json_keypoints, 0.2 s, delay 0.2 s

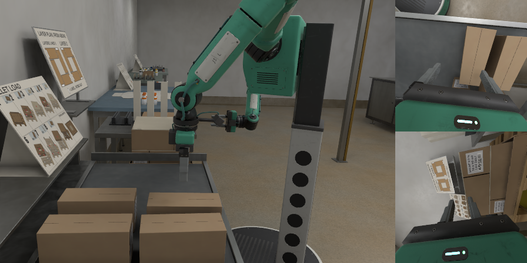R 355 -155 894, 88 47 1, 2 0 -100, 33. L 176 635 933, 2 -4 -100, -37 93 -4, 99. Base. Camera -154 1406 1267, 34 -90 -26, -93 -37 4
{"right": {"points": [249.3, -212.0, 892.7, 354.7, -155.4, 921.0, 355.5, -155.3, 868.0]}, "left": {"points": [173.7, 639.4, 1053.2, 153.7, 690.1, 930.7, 197.9, 579.3, 935.9]}, "base": [0.0, 0.0, 0.000]}

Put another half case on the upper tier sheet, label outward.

{"right": {"points": [243.7, -218.8, 892.4, 349.1, -162.3, 920.9, 350.0, -162.1, 867.9]}, "left": {"points": [153.3, 670.7, 1038.6, 128.0, 723.3, 917.9, 178.7, 615.2, 919.2]}}
